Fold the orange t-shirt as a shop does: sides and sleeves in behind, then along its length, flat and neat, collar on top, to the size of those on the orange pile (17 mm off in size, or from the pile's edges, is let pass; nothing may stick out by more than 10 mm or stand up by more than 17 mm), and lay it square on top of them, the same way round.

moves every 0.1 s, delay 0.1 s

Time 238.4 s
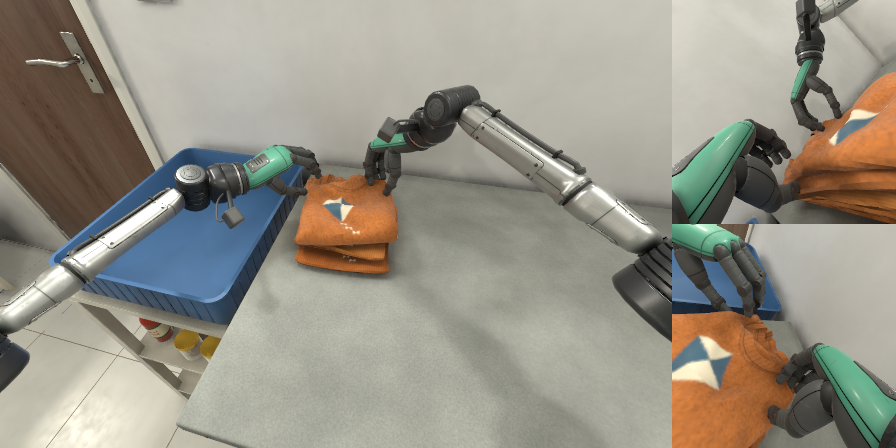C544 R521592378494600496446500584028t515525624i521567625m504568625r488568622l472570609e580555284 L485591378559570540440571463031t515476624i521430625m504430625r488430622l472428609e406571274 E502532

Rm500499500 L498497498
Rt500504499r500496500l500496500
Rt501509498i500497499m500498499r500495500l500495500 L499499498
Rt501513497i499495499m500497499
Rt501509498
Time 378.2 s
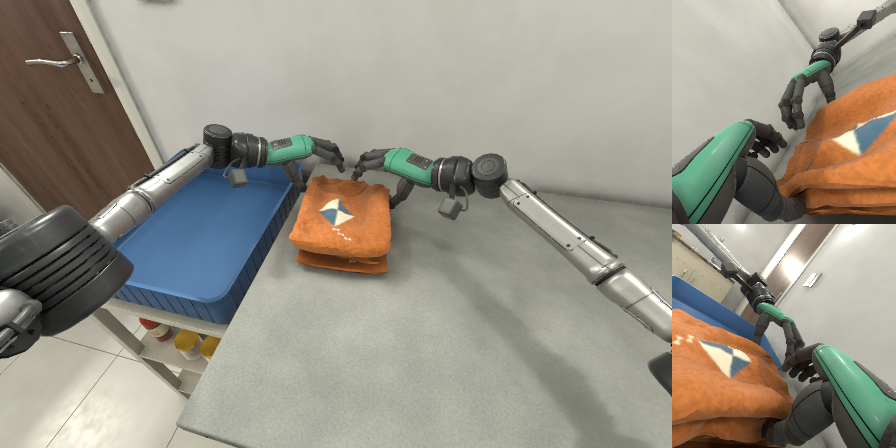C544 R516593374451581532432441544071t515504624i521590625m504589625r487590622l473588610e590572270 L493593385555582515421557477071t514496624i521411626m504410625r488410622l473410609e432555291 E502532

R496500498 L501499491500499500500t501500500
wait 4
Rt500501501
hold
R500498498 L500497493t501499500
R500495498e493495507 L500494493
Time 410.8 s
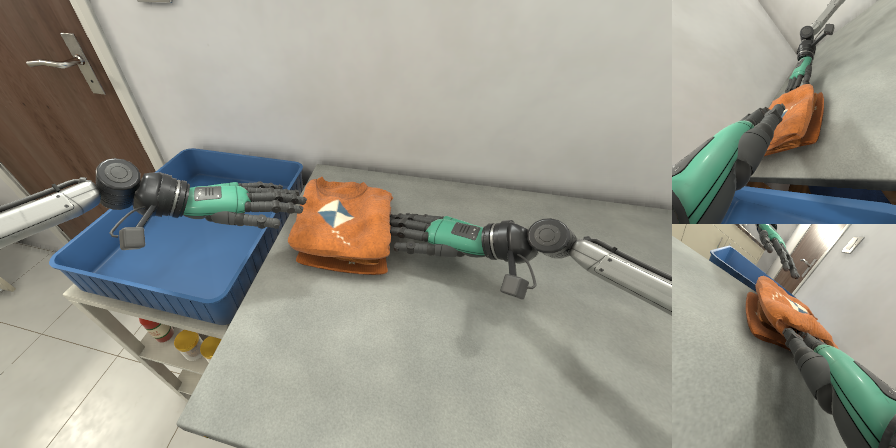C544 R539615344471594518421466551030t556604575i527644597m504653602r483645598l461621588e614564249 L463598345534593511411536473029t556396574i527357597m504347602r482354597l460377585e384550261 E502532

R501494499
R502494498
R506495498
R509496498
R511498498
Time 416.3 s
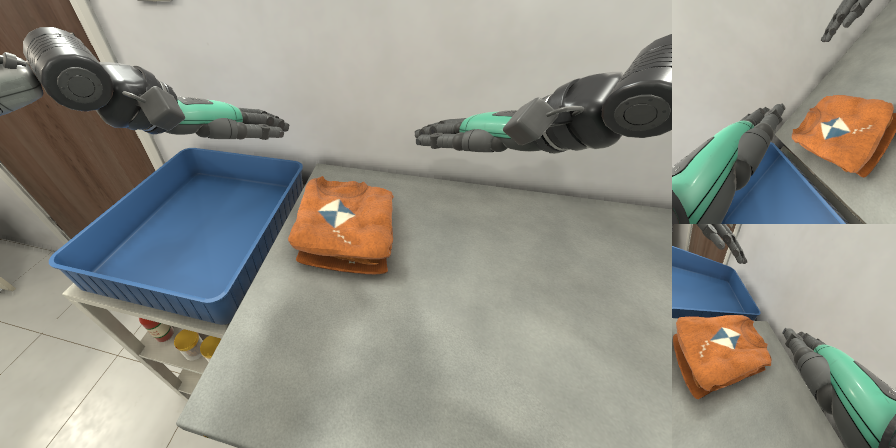C544 R544564337490598516460482590030t556604575i527644597m505653602r483645598l461621588e621542249 L462564345513598514442518420029t556396574i527357597m504347602r482354597l460377585e380529257 E502532

R508495480504501500500 L491495481504499499500
R506496483503501500500 L493497484503499499500
R505497486502501500500 L495498488502499500500
L497499493
hold
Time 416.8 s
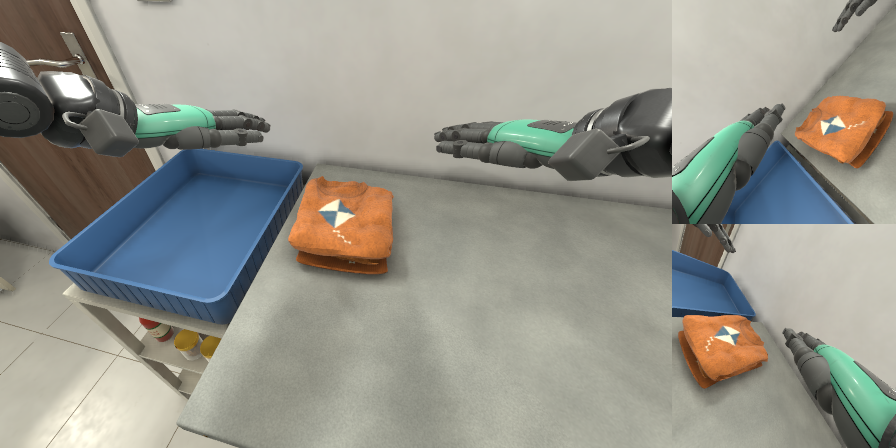C544 R547562329491597522462476589030t556604575i527644597m505653602r483645598l461621588e625539239 L458562338514597520444524420029t556396574i527357597m504347602r482354597l460377585e376530249 E502532

R500501499
hold
Rl499503497
Rt511492504i499495505m500498502
Rt523467520i497484515m500487511r501495506l500501499
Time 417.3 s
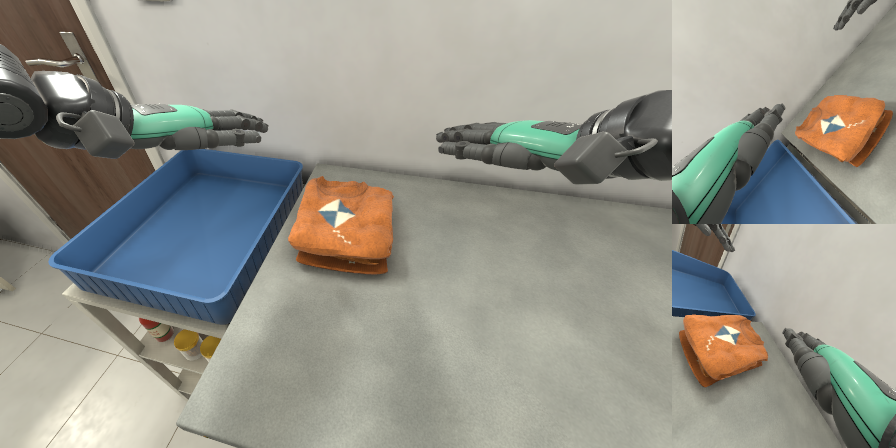C544 R547562329491597522462476589030t556604575i527643597m505653602r483645598l460622587e625539239 L458562338513597520444524420029t556396574i527357597m504347602r482354597l460377585e376530249 E502532

Rt514438538i495473522m499470520r502487512l504495506
Rt480415545i495474519m499467518r503476517l507491510
Rt441414530m500468511r504475516l510485514
Rt445443512i499487506m500480504l507489509
Rt466470499m500490502r502485506
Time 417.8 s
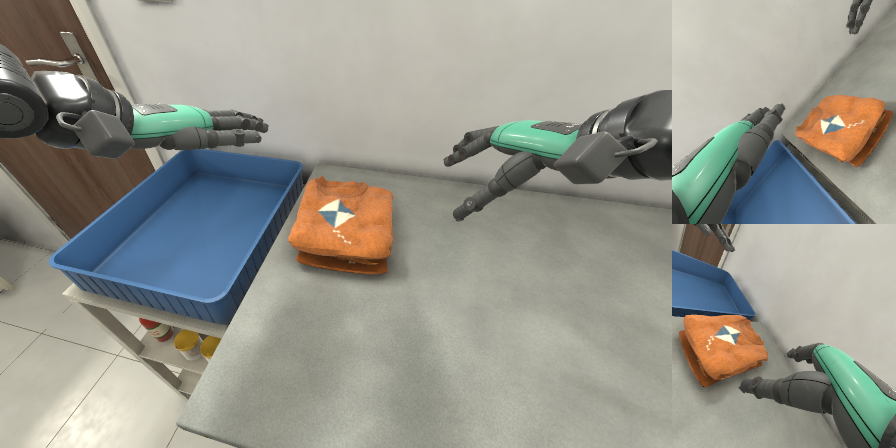C544 R547562329491597522462476589091t537506626i521611622m504612624r487619617l469611598e625539239 L458562338513597520444524420029t556396574i527357597m504347602r482354597l460377585e376530249 E502532

Rl502496503
Rt496496499
Lt510508505i499504506m500502503
Lt522533520i497511512m500513511r501505505l500501501
Lt514563538i496527522m500528519r503519516l503505507
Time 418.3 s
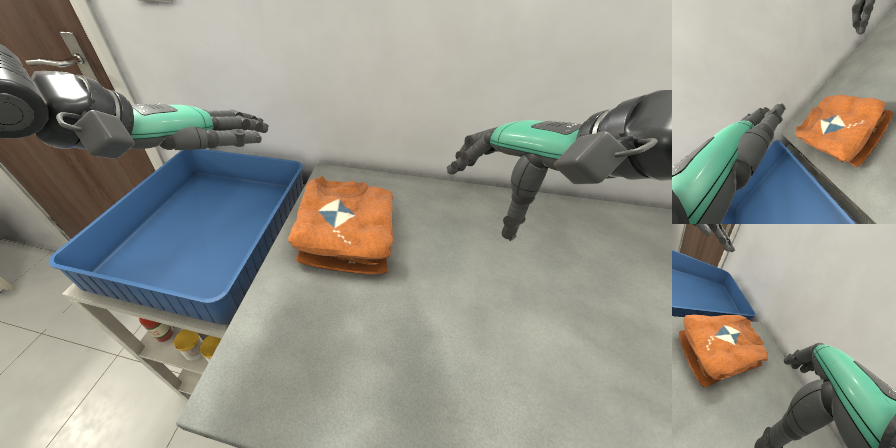C544 R547562329491597522462476589096t516488623i521604625m504607625r488607621l472605602e625539239 L458562338513597519444524420032t561400577i526359600m504348603r482354597l460377585e376530249 E502532

Lt480585544i496528520m500533518r504525518l508512513
Lt442586530i497520512m500532512r504529516l510514513
Lt446556512i498514506m500521505r502520509l507509508
Lt467530499r501513505
Lt488510497i500504502l502504503
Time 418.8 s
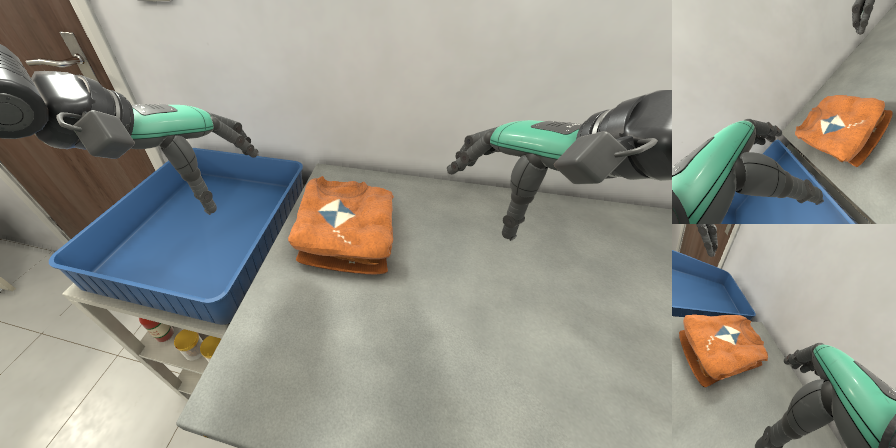C544 R547562329491597522462476589096t516488623i521604625m504607625r488607621l472605602e625539239 L458562338513597519444524420096t523506625i521392623m504392625r487390621l470392600e376530249 E502532

Lt495504499
hold
hold
hold
hold
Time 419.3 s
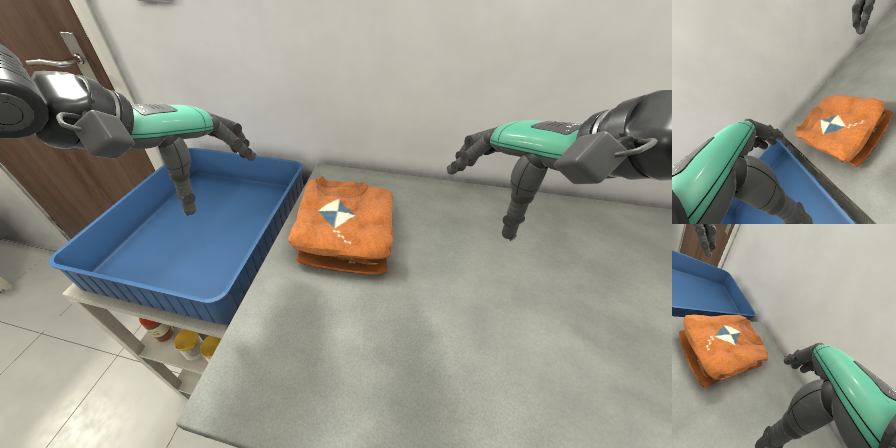C544 R547562329491597522462476589096t516488623i521604625m504607625r488607621l472605602e625539239 L458562338513597519444524420096t515512623i521394624m504394625r487393622l472395602e376530249 E502532

hold
hold
hold
hold
hold
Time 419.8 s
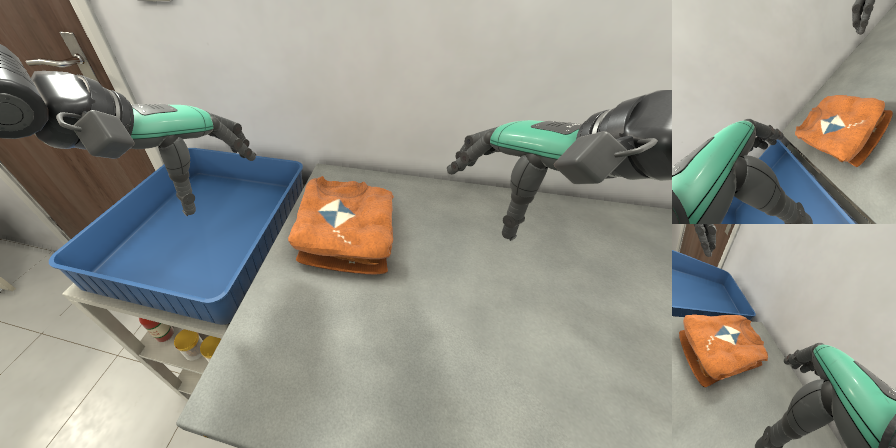C544 R547562329491597522462476589096t516488623i521604625m504607625r488607621l472605602e625539239 L458562338513597519444524420096t515512623i521394624m504394625r487393622l472395602e376530249 E502532

hold
hold
hold
hold
hold
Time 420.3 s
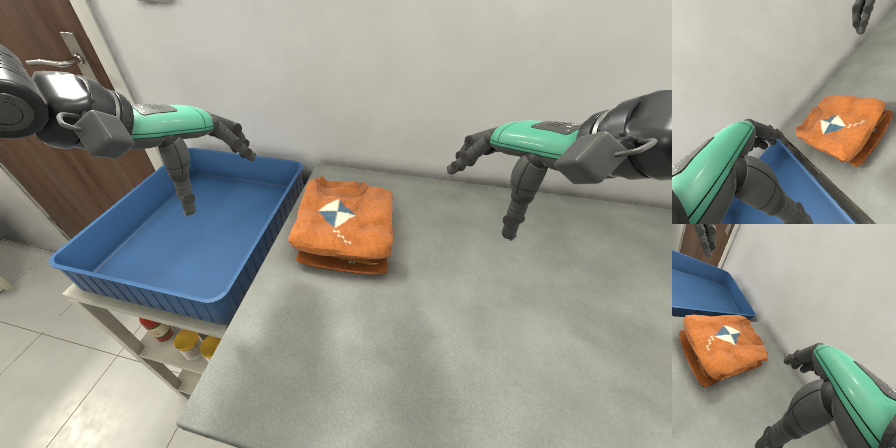C544 R547562329491597522462476589096t516488623i521604625m504607625r488607621l472605602e625539239 L458562338513597519444524420096t515512623i521394624m504394625r487393622l472395602e376530249 E502532

done
